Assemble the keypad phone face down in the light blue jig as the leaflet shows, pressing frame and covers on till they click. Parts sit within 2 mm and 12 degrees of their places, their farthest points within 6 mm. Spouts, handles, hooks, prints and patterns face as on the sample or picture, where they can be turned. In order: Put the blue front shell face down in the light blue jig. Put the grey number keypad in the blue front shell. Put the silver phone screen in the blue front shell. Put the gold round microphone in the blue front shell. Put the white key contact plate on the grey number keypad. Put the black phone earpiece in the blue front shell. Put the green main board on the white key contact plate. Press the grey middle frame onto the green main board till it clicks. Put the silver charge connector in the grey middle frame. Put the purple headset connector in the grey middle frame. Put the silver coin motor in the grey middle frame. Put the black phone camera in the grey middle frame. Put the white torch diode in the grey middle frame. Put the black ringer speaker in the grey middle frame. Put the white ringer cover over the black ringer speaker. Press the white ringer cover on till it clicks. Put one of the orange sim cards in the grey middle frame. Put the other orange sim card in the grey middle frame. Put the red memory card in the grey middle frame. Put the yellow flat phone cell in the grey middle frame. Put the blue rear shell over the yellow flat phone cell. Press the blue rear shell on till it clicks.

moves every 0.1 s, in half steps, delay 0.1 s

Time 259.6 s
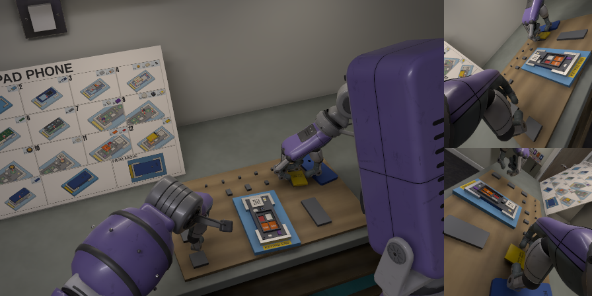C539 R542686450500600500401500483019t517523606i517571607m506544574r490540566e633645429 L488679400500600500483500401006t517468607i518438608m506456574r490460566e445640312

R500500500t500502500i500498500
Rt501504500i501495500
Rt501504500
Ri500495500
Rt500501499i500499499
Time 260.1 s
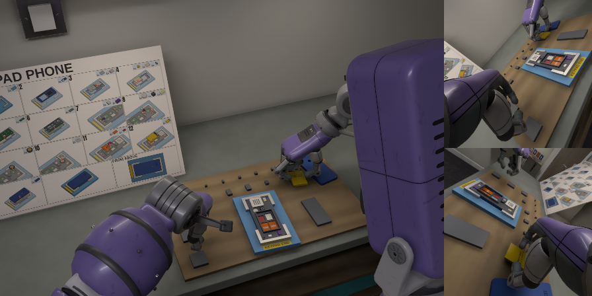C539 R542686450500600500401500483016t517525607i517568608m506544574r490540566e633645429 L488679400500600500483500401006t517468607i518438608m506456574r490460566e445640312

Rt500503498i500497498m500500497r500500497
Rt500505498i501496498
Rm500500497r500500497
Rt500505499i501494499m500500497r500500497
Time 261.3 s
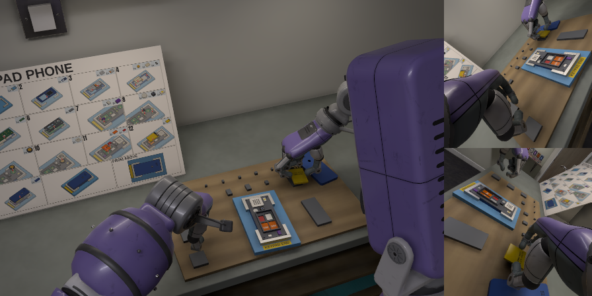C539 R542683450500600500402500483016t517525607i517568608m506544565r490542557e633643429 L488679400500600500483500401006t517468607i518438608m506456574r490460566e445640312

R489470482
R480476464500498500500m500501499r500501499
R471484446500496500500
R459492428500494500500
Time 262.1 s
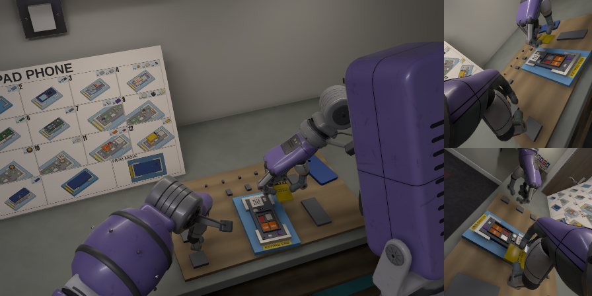C539 R527678425500600501403500477016t517525607i517568608m506545563r490543556e624637431 L488679400500600500483500401006t517468607i518438608m506456574r490460566e444640312

R463508435498496501500
R476510457
R486514473
R495512489
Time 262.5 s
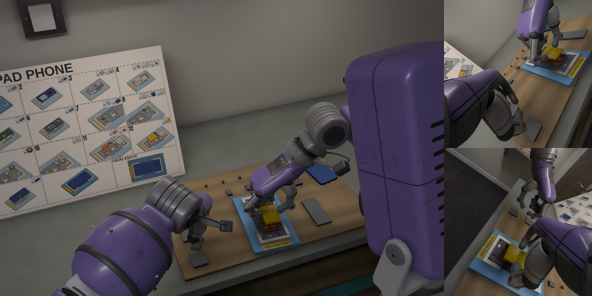C539 R522680415500600500403500475016t517525607i517568608m506545563r490543556e618636431 L488679400500600500483500401006t517468607i518438608m506456574r490460566e444640312

R497510497
hold
hold
hold
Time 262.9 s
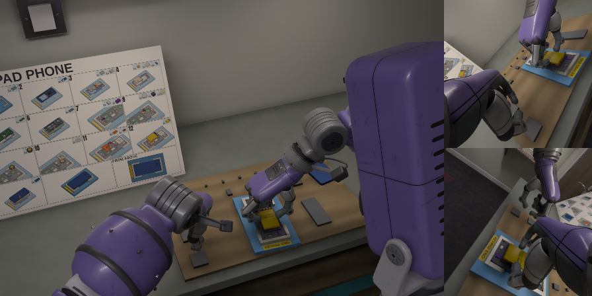C539 R521681414500600500403500475016t517525607i517568608m506545563r490543556e617637431 L488679400500600500483500401006t517468607i518438608m506456574r490460566e444640312

R501502502496500499500
R501502502491502498500
R501502502493502498500
R500502500
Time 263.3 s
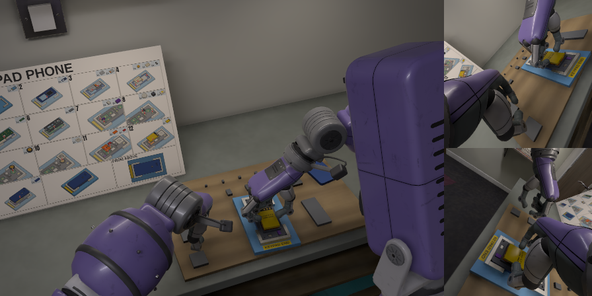C539 R521682414501600496403500476016t517525607i517568608m506545563r490543556e617638432 L488679400500600500483500401006t517468607i518438608m506456574r490460566e444640312

hold
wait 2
R500502500
R500504500
R500504500
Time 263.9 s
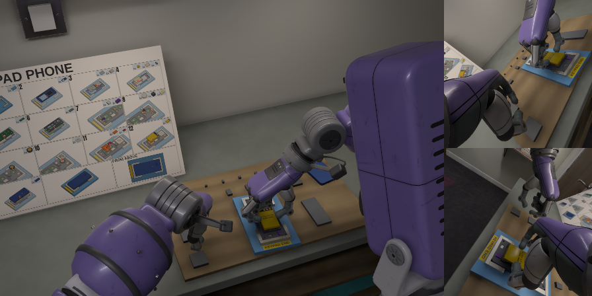C539 R521682414501600496403500476016t517525607i517568608m506545563r490543556e617638432 L488679400500600500483500401006t517468607i518438608m506456574r490460566e444640312

R500504500
hold
hold
Rt500503499i500497500
Rt500501500i500499500
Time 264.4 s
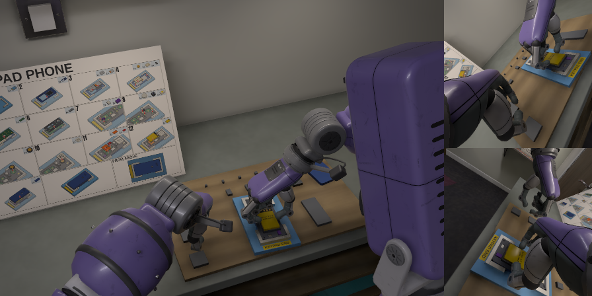C539 R521682414501600496403500476017t517525607i517568607m506545563r490543556e617639432 L488679400500600500483500401006t517468607i518438608m506456574r490460566e444640312

Rt500499500i500501500
Rt500498500i500502500
hold
Ri500501500
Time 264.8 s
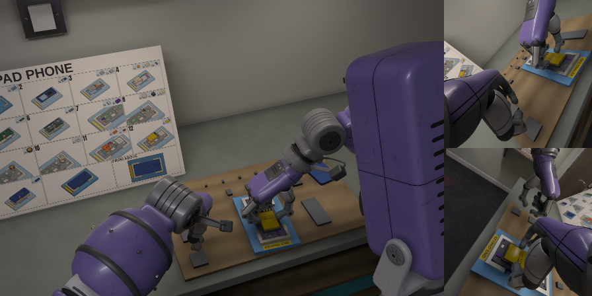C539 R521683414501600496403500476018t517524607i517570607m506545563r490543556e617639432 L488679400500600500483500401006t517468607i518438608m506456574r490460566e444640312

hold
R500496500m500500501
R500490500m500499502r500499502
R499486502502500501500t500506500i500495500m500499511r500497510
R497490505507500502500t501512500i501489501m500499511r500497510
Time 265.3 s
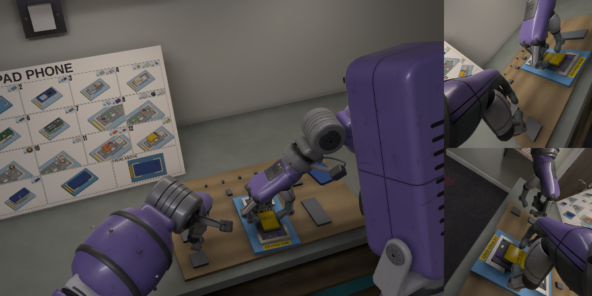C539 R521681414501600496403500476019t517523607i517570607m506544564r490542557e617638432 L488679400500600500483500401006t517468607i518438608m506456574r490460566e444640312

R499496504509500502500i501489501
Rt501508500i501495500
R500502500t500501498i501496497
Rt501507494i503487492m500500497r500501498
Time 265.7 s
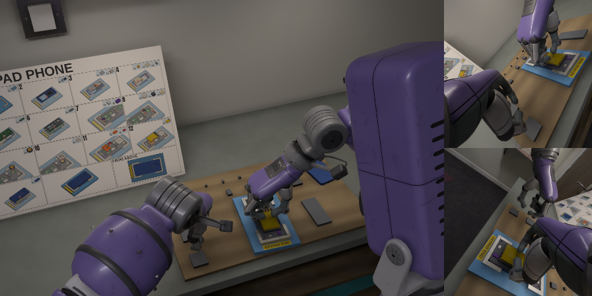C539 R521681415500600500403500476001t518535607i518560608m506543574r490540566e617637431 L488679400500600500483500401006t517468607i518438608m506456574r490460566e444640312

R500504500t500496500i500499500m500501500r500501500
R500504500t499500501i498502502m500500501r500500501
R500504500t500505499i498498500m500500499r500500499
Rt499501501i498502501m500500501r500500501
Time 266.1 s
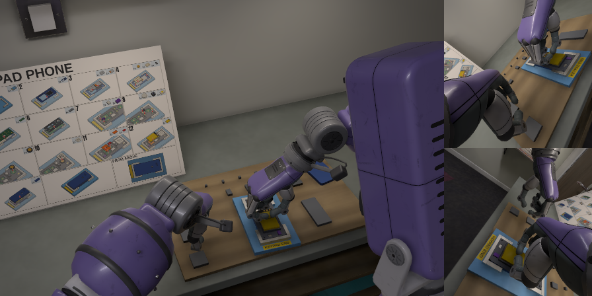C539 R521681415500600500403500476000t518535606i519557607m506544574r490540566e617638432 L488679400500600500483500401006t517468607i518438608m506456574r490460566e444640312

R500504500
R500506500
R500508500e502496499
R500510500t500499501
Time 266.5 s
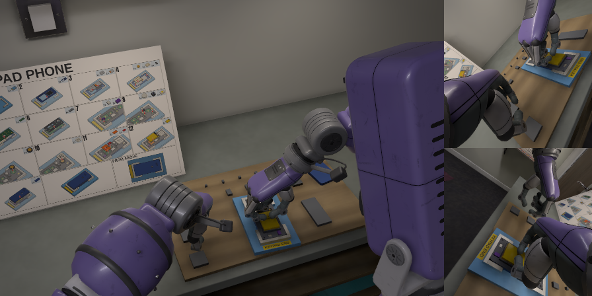C539 R521682415500600500403500476000t517537606i519557607m506544575r490541566e617637432 L488679400500600500483500401006t517468607i518438608m506456574r490460566e444640312

R500512500
R500514500i499502501
R500518500i499502502
R500520500i499503503
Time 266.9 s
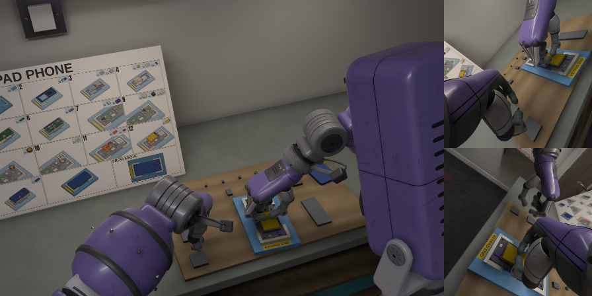C539 R521682415499600501403499476000t517536605i519557606m506544575r490541566e618637432 L488679400500600500483500401006t517468607i518438608m506456574r490460566e445640312

Rt500499502
hold
R500514500t501498503i499504503
R500508500
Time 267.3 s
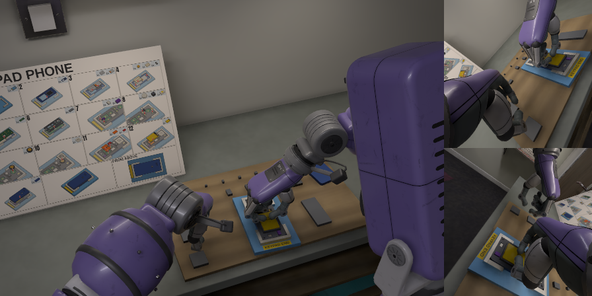C539 R521683415499600500403499476000t517536605i519557607m506544575r490541566e618638432 L488679400500600500483500401006t517468607i518438608m506456574r490460566e444640312

R500502500i499504503
R500498500t501498503i499504503
R502490499
R502484499
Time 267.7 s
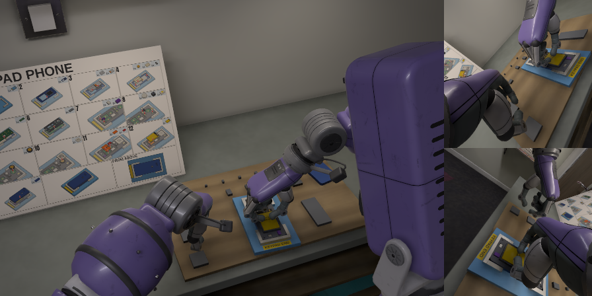C539 R521682415500600500403500476002t518535608i518560610m506544575r490541566e617637431 L488679400500600500483500401006t517468607i518438608m506456574r490460566e444640312

R500484500t499500499i500499499
R498490501t499501498i500498498
Ri501498498
hold
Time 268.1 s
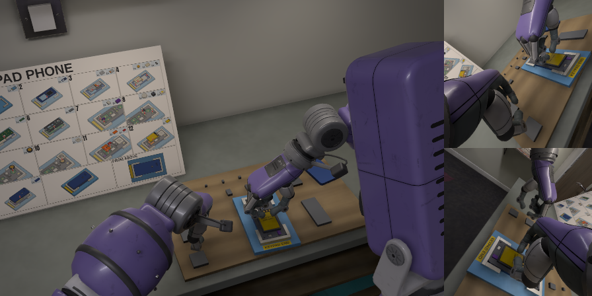C539 R521679415500600500403500476001t517535606i519559608m506544575r490541566e617636431 L488679400500600500483500401006t517468607i518438608m506456574r490460566e444640312

hold
R501506504i500499500
R504512507
R504514505
R501512502
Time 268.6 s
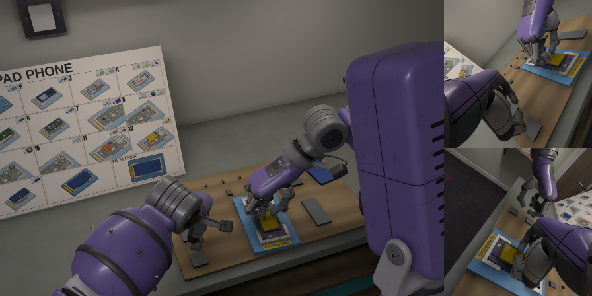C539 R521681416500600500403500476000t517536606i519558608m506544575r490541566e618637431 L488679400500600500483500401006t517468607i518438608m506456574r490460566e444640312

R498512501
R500512500
R500514500
R502520499
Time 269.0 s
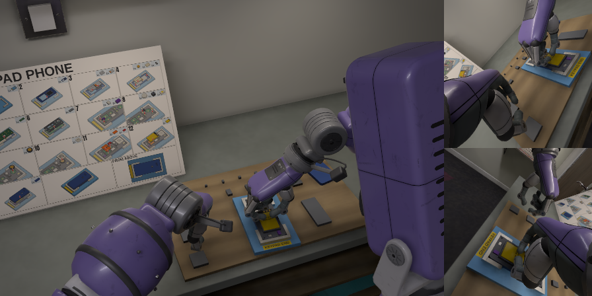C539 R521683416499600500403499476000t517536606i519558607m506544575r490541566e618638432 L488679400500600500483500401006t517468607i518438608m506456574r490460566e444640312

R502524499
R502528499t501501500i500499500m500500499r500500499
R502530499t501504499i500496499m500500497r500500497
R502532499t501507498i501493498e498506501
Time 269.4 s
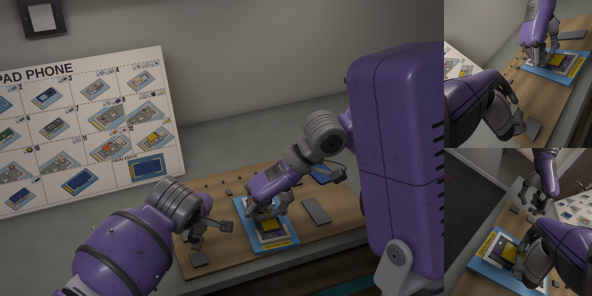C539 R521684416498600501403499476000t517537603i519556605m506544574r490541565e618639432 L488679400500600500483500401006t517468607i518438608m506456574r490460566e444640312

Rt501509497i501492498m500500497r500500497
R506526500t501506499m500500497r500500497
R506516500t501504500i500496501m500500497
R506506500t501502501i500497502m500500497r500500497
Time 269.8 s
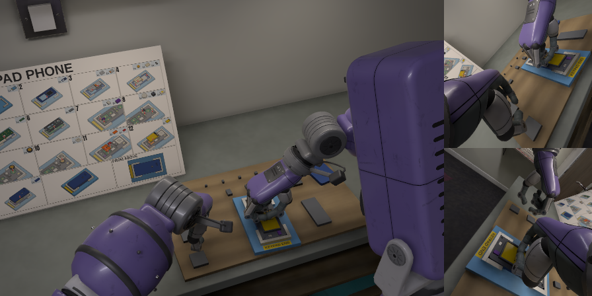C539 R521684416499600500403499476000t518542603i520553603m507544569r490541561e618638432 L487679400500600500483500401006t517468607i518438608m506456574r490460566e444640312

R506498500t501501501i500498502m500500497r500501497
R504490501t501500501i500500502m500500497
R502482501t500495503i499506504m500500503r500499506
R500478500i499505502r500499506
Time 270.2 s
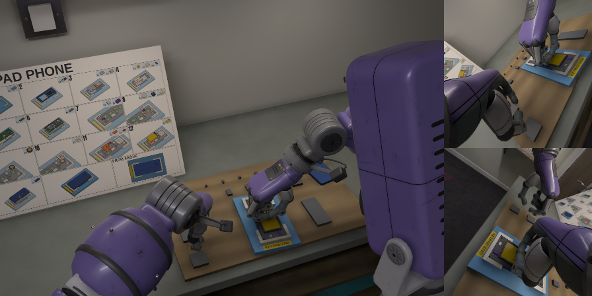C539 R521682416500600500403500476000t518540605i519554606m507544567r490541560e618637431 L488679400500600500483500401006t517468607i518438608m506456574r490460566e445640312

R500486500r500499506
Rm500500502
R500500500m500500502
Rm500500502
Rt500497500i500503500m500500502
R500496500t500492500i499508500m500500502
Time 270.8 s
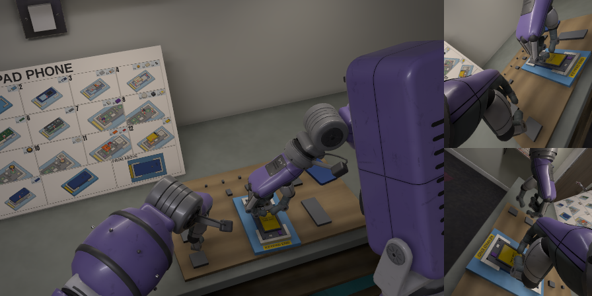C539 R521680416500600500403500476000t518536607i518558608m507544573r490540566e618637431 L488679400500600500483500401006t517468607i518438608m506456574r490460566e445640312

R501492502t499487500i498513500
R504490507500498500500t499484501i498516500
R513490517t498487502i498513500
R527492536500494500500t498492501
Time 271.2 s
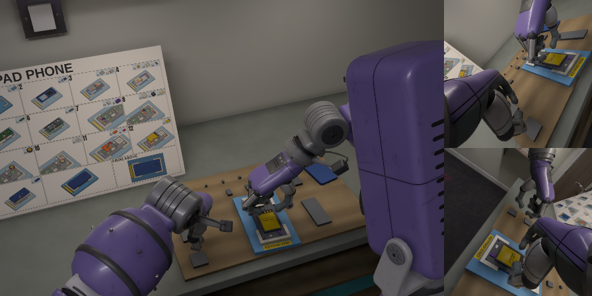C539 R522678417500600500403500475022t517521607i516573608m507544574r490540566e619636431 L488679400500600500483500401006t517468607i518438608m506456574r490460566e445640312

R540494555500490500500t498496500e534508497
R551498573500488500500t499498499
R558500583500486500500t500499499
R561500587500486500500
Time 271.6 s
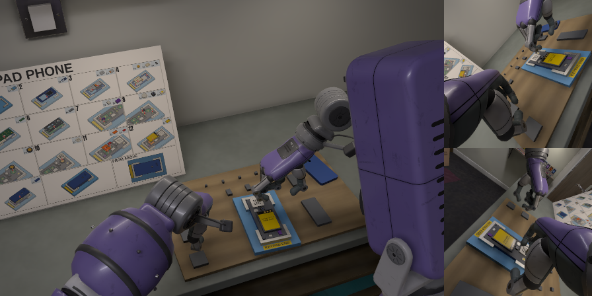C539 R533677432500600500406500467030t515515607i516578608m507544574r490540566e626640430 L488679400500600500483500401006t517468607i518438608m506456574r490460566e445640312

R564500590500486500500t501500500
R563502586499484498500e512510499
R561506585499484498500e506506498
R552510577502486499500e498504501
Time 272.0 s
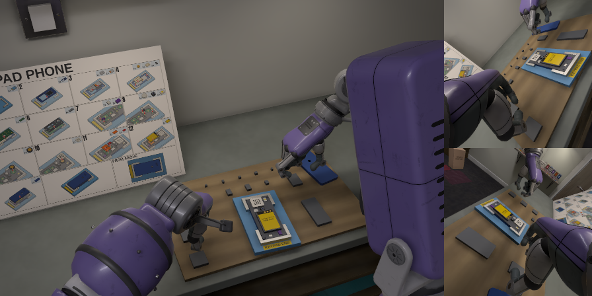C539 R546678450500600499410500457031t516515607i516578608m507544574r490540566e630643430 L488679400500600500483500401006t517468607i518438608m506456574r490460566e444641312

R545514564502490499500
R531524543501494498500
R518528526499496498500
R507526511
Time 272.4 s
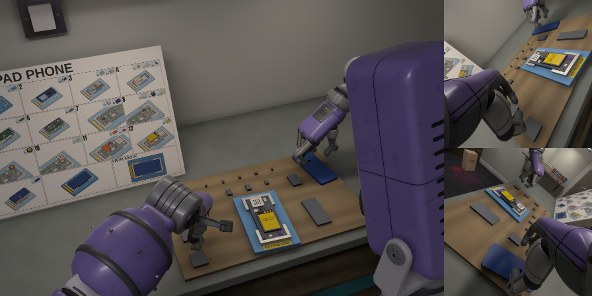C539 R553682461500600500412500452030t516515607i516578608m507544574r490540566e629645430 L488679400500600500483500401006t517468607i518438608m506456574r490460566e444640312

R503522503
R500512500502500499500
hold
hold
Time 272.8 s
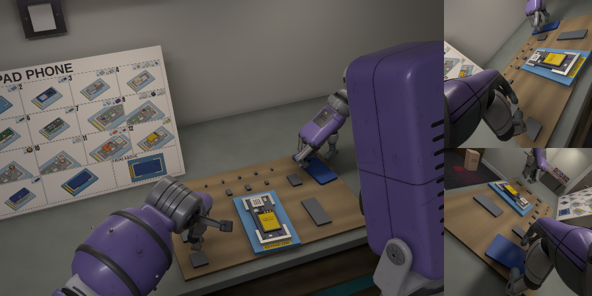C539 R554685461500600500413500451030t516515607i516578608m507544574r490540566e629646430 L488679400500600500483500401006t517468607i518438608m506456574r490460566e444640312

R498504499
R498508499
R498512499500498500500
R498510499
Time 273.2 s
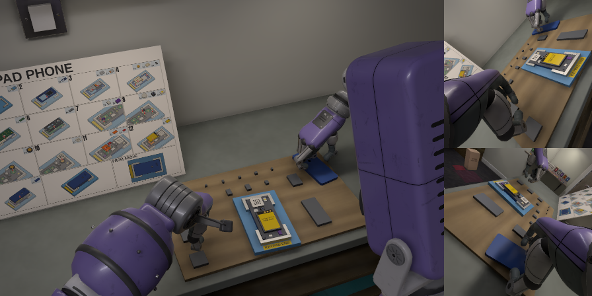C539 R553686461500600500413500451030t516515607i516578608m507544574r490540566e629647430 L488679400500600500483500401006t517468607i518438608m506456574r490460566e444640312

R498508499
R500504500
hold
Rt500502499i500497500
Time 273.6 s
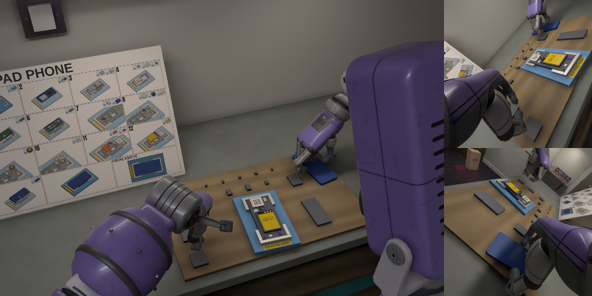C539 R553688461500600500413500451031t516515607i516578608m507544574r490540566e629648430 L488679400500600500483500401006t517468607i518438608m506456574r490460566e444640312

Rt500505499i500495500
hold
Rt500502500i500499499
R500502500t500504499i500496498m500500498r500500498
Rm500500497r500500497
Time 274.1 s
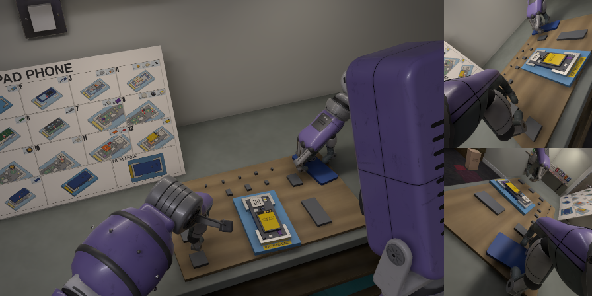C539 R553687461500600500413500451028t516517607i516577607m507544574r490540565e629648430 L488679400500600500483500401006t517468607i518438608m506456574r490460566e444640312

Rt501505499i501494499m500500497
Rt500505499m500500497r500500497
Ri501493499m500500497r500500497
Rt500506498i501492498m500500497
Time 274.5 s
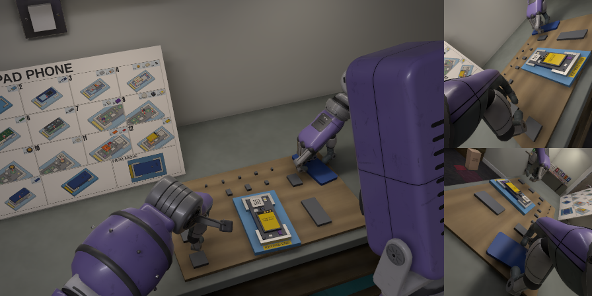C539 R553687461500600500413500451028t516518607i516577608m507544570r490540561e629648430 L488679400500600500483500401006t517468607i518438608m506456574r490460566e444640312

Rm500500497r500501497
hold
R500498500m500500497r500501497
R500494500
